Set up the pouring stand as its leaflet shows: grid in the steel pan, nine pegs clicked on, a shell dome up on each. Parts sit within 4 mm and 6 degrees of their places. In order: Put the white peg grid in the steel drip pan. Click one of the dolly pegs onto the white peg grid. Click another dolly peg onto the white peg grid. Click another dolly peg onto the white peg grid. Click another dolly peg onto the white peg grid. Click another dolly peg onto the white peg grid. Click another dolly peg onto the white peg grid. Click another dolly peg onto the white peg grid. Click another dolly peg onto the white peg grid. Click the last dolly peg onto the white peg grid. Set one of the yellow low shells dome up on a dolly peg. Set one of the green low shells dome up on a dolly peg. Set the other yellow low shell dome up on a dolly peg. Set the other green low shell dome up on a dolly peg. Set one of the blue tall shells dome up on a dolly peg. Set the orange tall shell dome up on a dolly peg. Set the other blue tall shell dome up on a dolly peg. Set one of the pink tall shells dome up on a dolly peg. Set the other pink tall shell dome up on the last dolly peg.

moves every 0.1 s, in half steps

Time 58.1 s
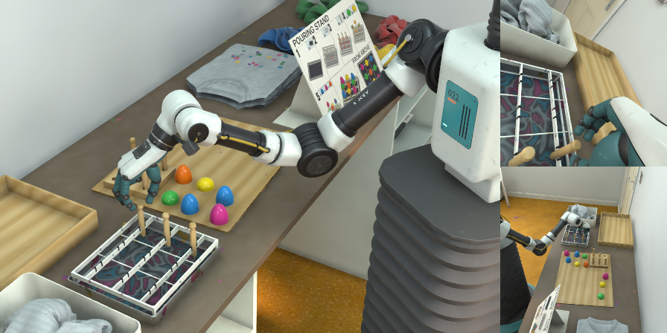C533 R440723557496600501410497457026t515527624i524567625m506568625r490540560l478541554e535707584

R481448562502510498500l500499504
R471464589503514497500r500500502
R467480606501516496500r500500502l500500502
R466486610500516498500r500500502
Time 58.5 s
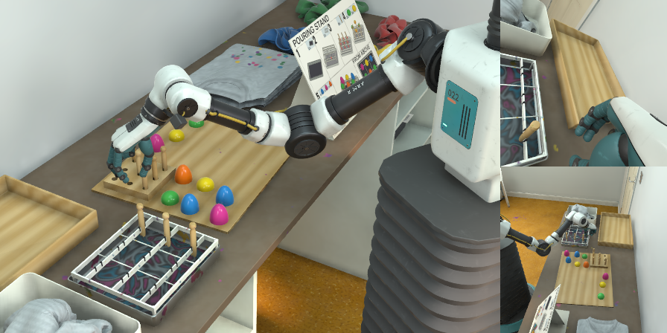C533 R435717575499600502406500466025t515527624i523566625m506567625r490540563l478540559e530701594

R470486610498514500500r500500502l501500501
R472484609498510502500r500500502
R478488612499508504500r500500502
R487498612498506502500
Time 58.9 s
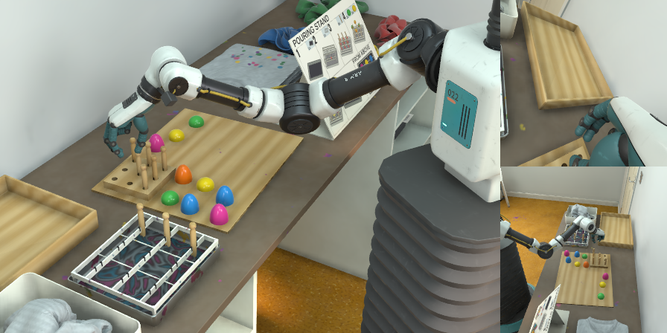C533 R429715596498600501404498472025t515527624i523566625m506567625r490540566l479540559e528695608

R501522604498506498500
R511540592499506496500
R514558562499504496500
R510564535
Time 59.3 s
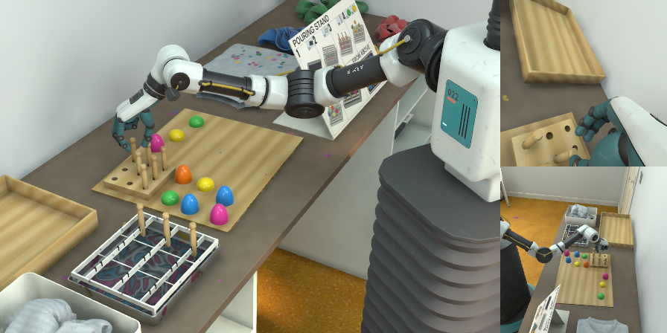C533 R431724612500600499403500475025t515527624i523566625m506567625r490540566l479540559e532691620

R507564511
R504552501
R504530499
R504510499
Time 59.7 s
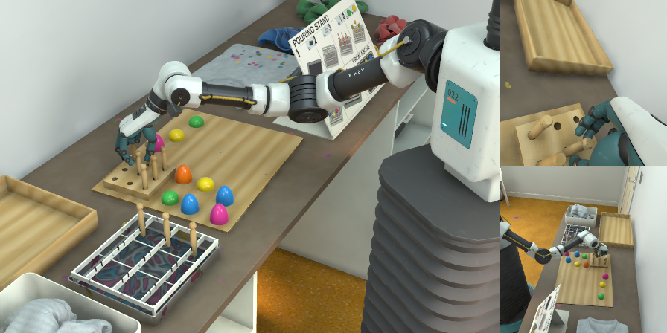C533 R431734613500600499403500475025t515527624i523566625m506567625r490540566l479540559e534694619

hold
hold
hold
Rt500504500i500497500m500495500
hold
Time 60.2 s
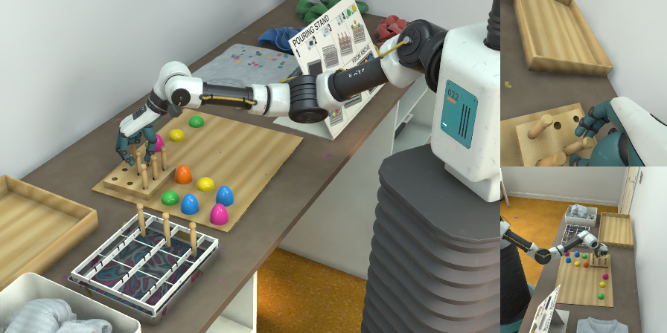C533 R431734613500600500403500475021t515529624i523565625m506564625r490540566l479540559e534694619

Ri500496500m500495500
Rt500503500i500496500m500495500
Rt500503500i500496500m500495500
Ri500496500m500495500
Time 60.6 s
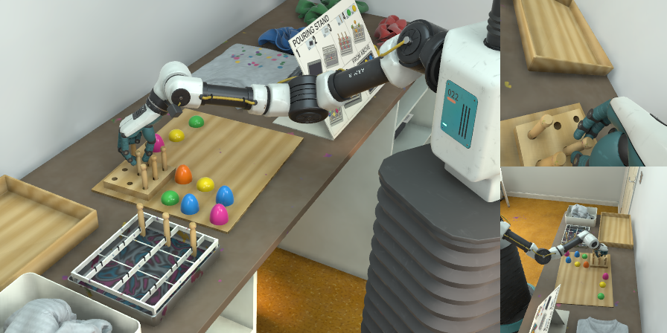C533 R431734613500600500403500475012t515532624i523560625m506558625r490540566l479540559e534694619

Rt500503500i500496500m500495500
Rt500503500i500496500m500495500
Rt500501500i500496500m500497500
Rt500498500i500496500m500500499
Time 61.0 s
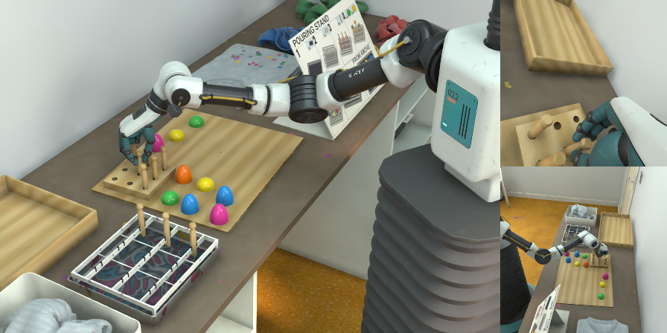C533 R431734613500600500403500475007t515533624i524556625m506555626r490540566l479540559e534694619

hold
Rt501508498i500499499m500496498r500500499
Rt502515496i499498498m500493497r500500497l500500497
Rt501510498i499499499m500495499
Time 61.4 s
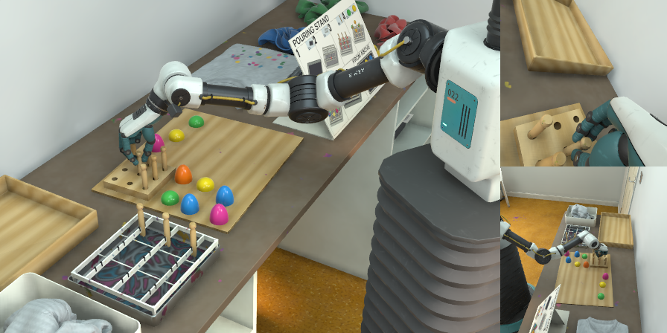C533 R431734613500600500403500475005t516535624i524556625m507554625r490540564l479540558e534694619

R502484500t500509498i499496499r500500497
R504462499t500509497i499494498m499494498r500500497l501501498
R501438494500502500500t500511497m499493497l501501498
R496426482500502502500r500500497l501501498
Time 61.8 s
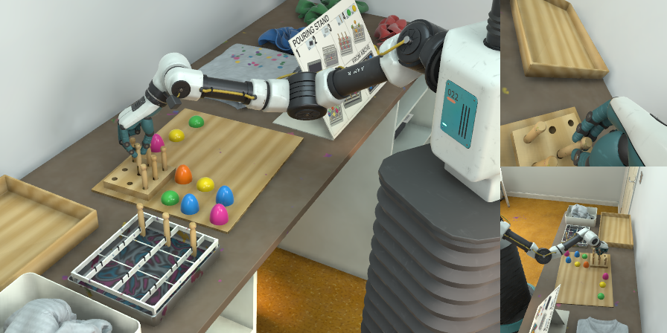C533 R431726613500600500403500476004t515535624i524555625m506553625r490540561l479540555e533693620

R486432458497504505500m500495497r500500497l500500498
R475448428494504510500l500500498
R469466400494504512500
R469474384496504511500r500501498l500501498
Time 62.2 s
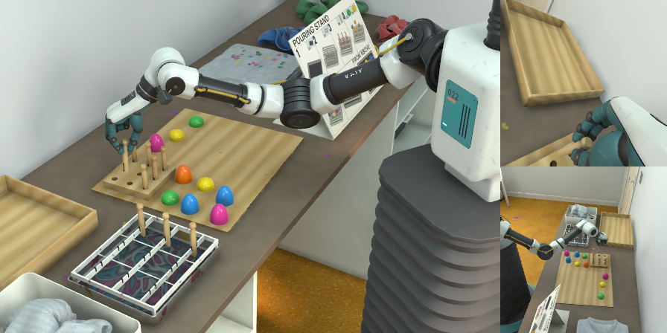C533 R425717598494600497403493478004t515535624i524556625m507553625r490540558l479541553e529693612

R478478378502502508500
R492476377507498503500
R506478375510494500500m499494497r500501499
R517486377507494496500
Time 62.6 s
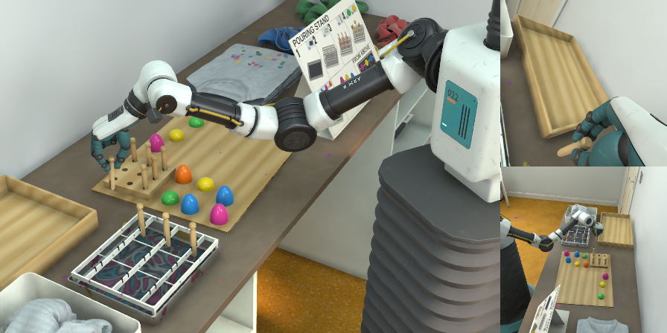C533 R423714574492600501403493477004t515536624i524556625m506553625r490541557l478542552e524695591

R525498377505496495500
R530504378501498496500r499502499l500500499
R533510384
R533514392496500499500
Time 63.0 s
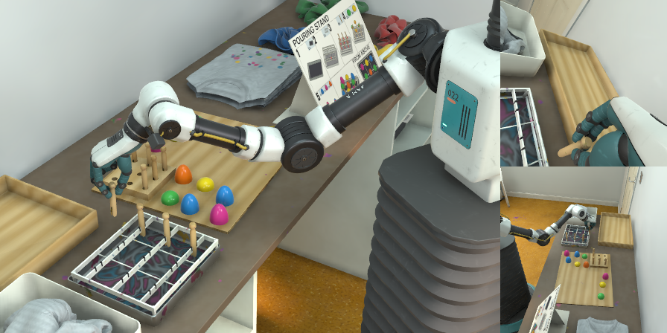C533 R428716551495600501403495475004t515536624i524556625m506553625r490543556l478542551e526697573

R529522411496500499500
R524528435496500499500
R515524460
R508512482
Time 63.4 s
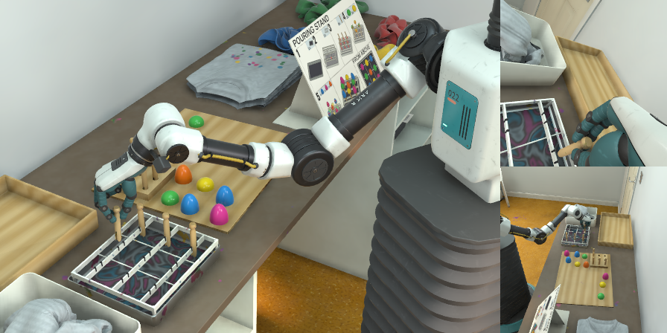C533 R431721539495600499403495476004t515536624i524556625m506553625r490543556l478542551e530699564

hold
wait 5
R502496502
hold
hold
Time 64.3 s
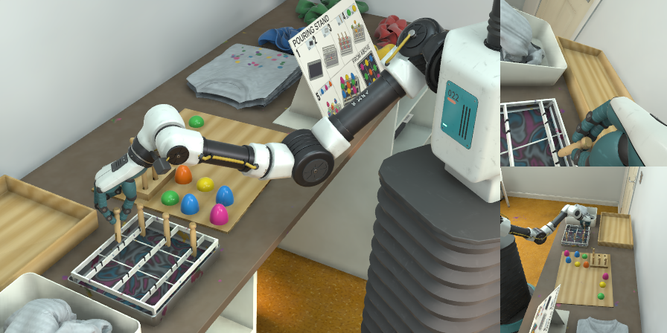C533 R431721540495600499403495475004t515536624i524556625m506553625r490543556l478542551e530700564

hold
R502500500501502496500
R502502500502506491500
R502504498
R503504497
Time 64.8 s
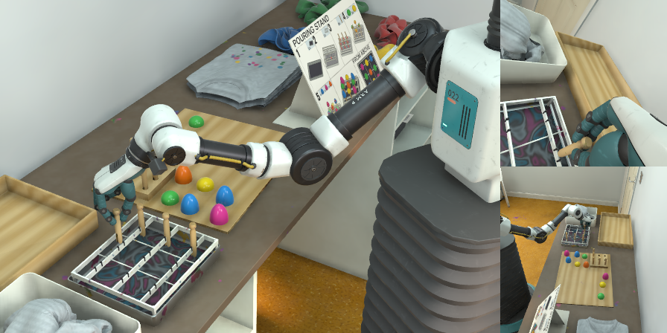C533 R431722540499600500402499478004t515536624i524556625m506553625r490543556l478542551e529698563

R504506499
R504506501
R502508500
R502508500
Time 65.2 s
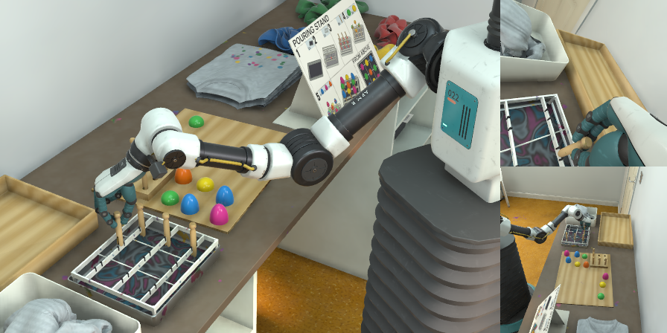C533 R431724540499600500402499478004t515536624i524556625m506553625r490543556l478542551e530699563

hold
R504500499
hold
hold
hold
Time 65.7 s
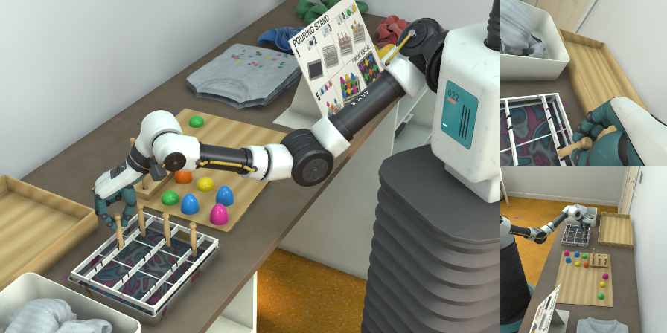C533 R431725540499600500402499478004t515536624i524556625m506553625r490543556l478542551e530699563

R502502500
R502510500
R504516499
R504518499
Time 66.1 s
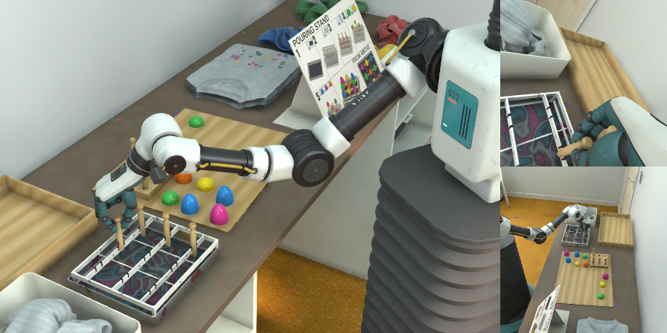C533 R431727540499600500402499478004t515536624i524556625m506553625r490543556l478542551e530699563

R504520499t500512496i498494498m500493497
R502520500t500513495i498493497m499492496
R504524499t501515494i498492497
R504526499
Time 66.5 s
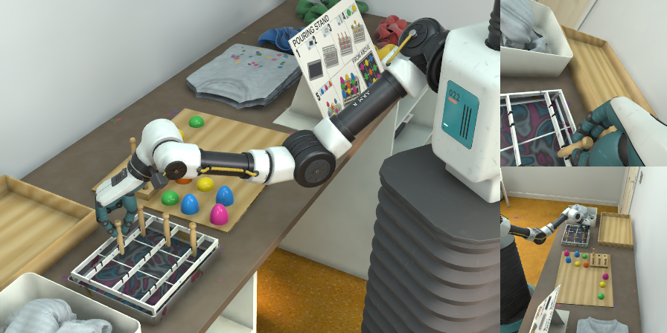C533 R431730539499600499402499478002t515536623i524556625m505551624r490543556l478542551e531700564

R504520501
Ri498491497
hold
Rt500513496i498490496m501497498
hold
